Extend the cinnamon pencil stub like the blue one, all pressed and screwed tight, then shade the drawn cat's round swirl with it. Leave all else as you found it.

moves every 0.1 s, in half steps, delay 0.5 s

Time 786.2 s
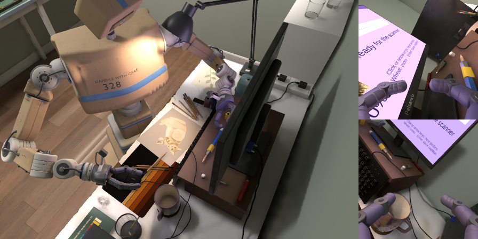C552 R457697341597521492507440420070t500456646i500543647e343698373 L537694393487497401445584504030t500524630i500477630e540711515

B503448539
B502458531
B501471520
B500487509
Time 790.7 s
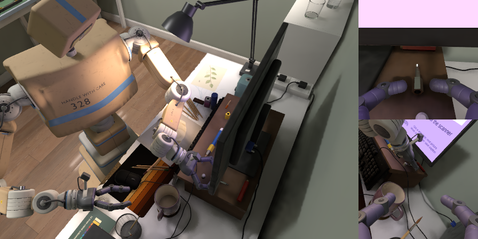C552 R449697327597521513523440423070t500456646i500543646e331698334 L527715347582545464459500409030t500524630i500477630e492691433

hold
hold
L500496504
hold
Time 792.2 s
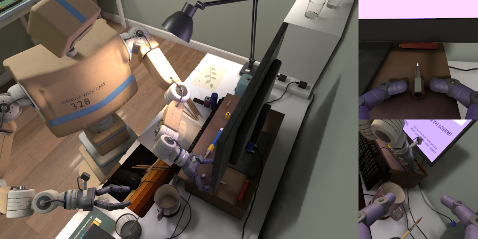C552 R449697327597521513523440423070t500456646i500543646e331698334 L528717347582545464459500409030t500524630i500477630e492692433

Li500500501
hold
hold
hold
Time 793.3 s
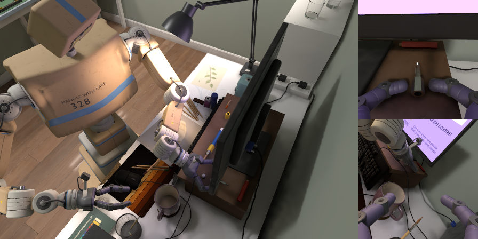C552 R449697327597521513523440423070t500456646i500543646e331698334 L528718346582545464459500409026t500521630i500479631e491692433

Lt500496500i500502500
L500498504t500498498i500505497
Lt500495496i500511493
Lt500492495i500515491
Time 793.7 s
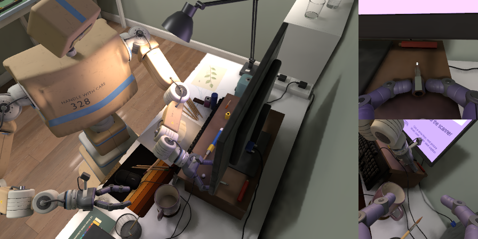C552 R449697327597521513523440423070t500456646i500543646e331698334 L528718346582545464459500409017t500518630i500485631e491692433

Lt500495497i500509495
Lt500498499i500505498
hold
hold
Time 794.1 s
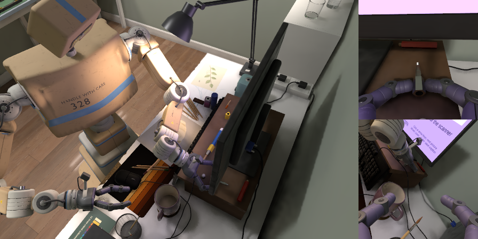C552 R449697327597521513523440423070t500456646i500543646e331698334 L528718346582545464459500409013t500516630i500486631e491692433

hold
hold
hold
hold
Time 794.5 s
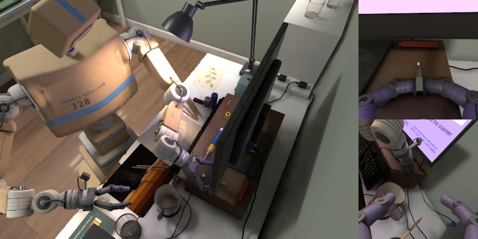C552 R449697327597521513523440423070t500456646i500543646e331698334 L528718346582545464459500409012t500516629i500487630e491692433

hold
R492504536515502505500t500512500i500488500 L498492504
R486510568533504510500 L494484506
R483514585539506513500t500512500i500488500 L485474507503508501500t500496499i500507497
R484512579539504513500t500512500i500488500 L474466504506518498500
R489506550524502508500t500512500i500488500 L462460500512534497500
R496500519t500504499i500494499 L453454497516548495500
Rt500517494i500475491 L450454499516556492500t500495498
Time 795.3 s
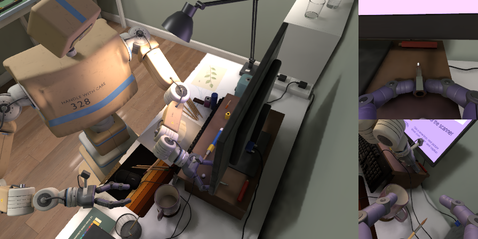C552 R448698331597522513524446419058t500463646i500538647e330698335 L528717346582545464459500409013t500517629i500487630e491692433

Rt500505499i500493498 L450458503512558490500t500494497i500509495
Rt500517494i500477490 L452466507508558490500t500493497i500510495
R499498503500500500500t500494503i500509504 L452472510502558489500t500492496i500512493
L449482513495556484500t500492496i500513493e441586545
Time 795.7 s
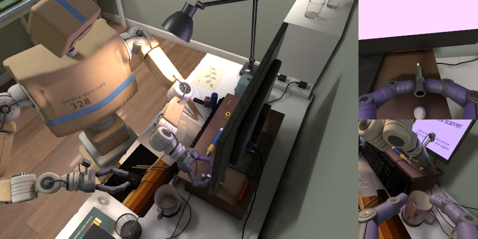C552 R446700343595526516524467409029t500478646i500523647e328701337 L522710346575547453444506417012t500517630i500488630e495692436

L450492518485552481500t500491495i500515491e440578550
L445502518478546476500e468558568
Ri500502501 L440512517470540472500e498540582
L436520515466530469500
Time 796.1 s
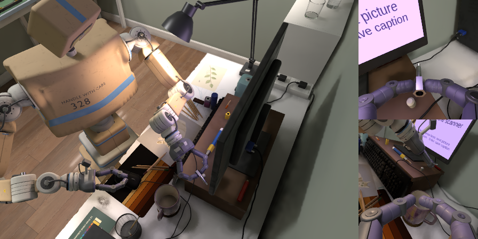C552 R446700343595526516524467409000t500491642i500505640e328701337 L510703346553547430416517448012t500516629i500487630e496701445

L435526513463522469500
L438528511463516464500
L443528511464512462500
L442532509467510459500
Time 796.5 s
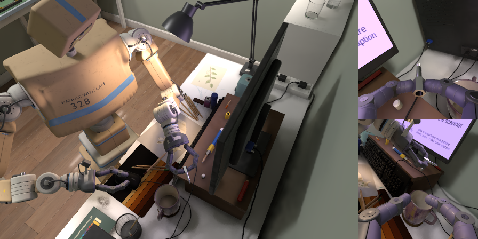C552 R446700343595526516524467409021t500481646i500519646e328701337 L498702348531532410406527478011t500515629i500487630e485717456

L439536508469508456500
L436540508475510450500t500493497i500513493
L439540508483512447500t500496498i500509496
L452534507492514458500i500508496
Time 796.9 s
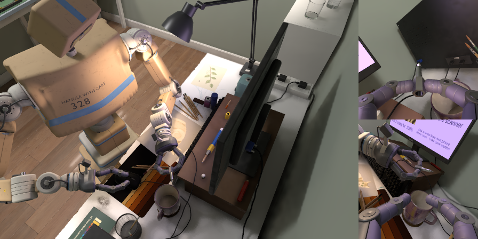C552 R446700344595526516524467409022t500481646i500519647e328701337 L485706350520503402412544483011t500515629i500487630e483724470

L467526507498512468500t500497499i500507497
L484512505503508482500
L493504504
Lt500496498
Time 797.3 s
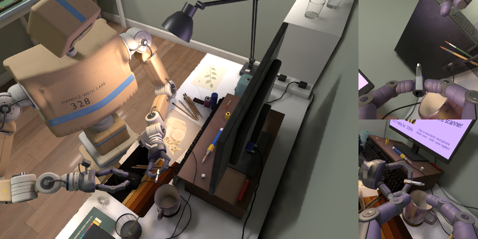C552 R446700343595526516524467409022t500481646i500519647e328701337 L472714351510479403429568478012t500516629i500487630e476727475

hold
R499496503 L501494502
R500488504e504494502 L500486500e492494498
R500474504e505482504 L501474502e481484503
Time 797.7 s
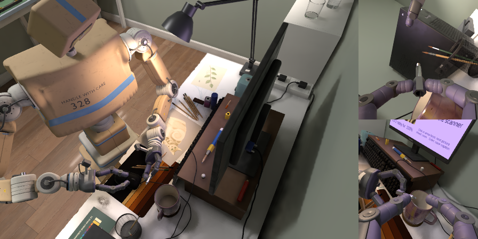C552 R446700343595526516524467409022t500481646i500519647e328701337 L466719352498477403443580482012t500516630i500487631e479727475

R499458503e506468506 L498458504e473472506
R499446503e507460503 L499446503e473466506
R501440502e510456501 L499440503e475464502
R501448502e508458502 L501448502e481462500
R499456503e505462504 L499456503e486460500
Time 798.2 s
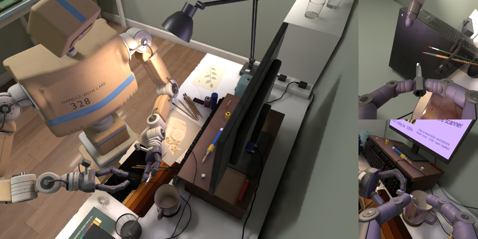C552 R446700344595526516524467409022t500481646i500519647e328701337 L466718352498478403443580482012t500516630i500487631e478726475

R500458504e503462505 L499458503e486460500
R500454504e504460502 L499454503e483460499
R499452503e504458502 L502452503e483460499
R499456503e503462505 L502458503e483462499
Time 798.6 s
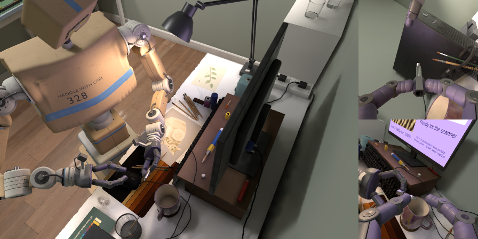C552 R446690344595526516524467409022t500481646i500519647e329693338 L466708352498477403443580482012t500516630i500487631e473720477

R501464502e503466508 L499466503e482460497
R501476502e502476511 L499478503e482468497
Le486486497
hold
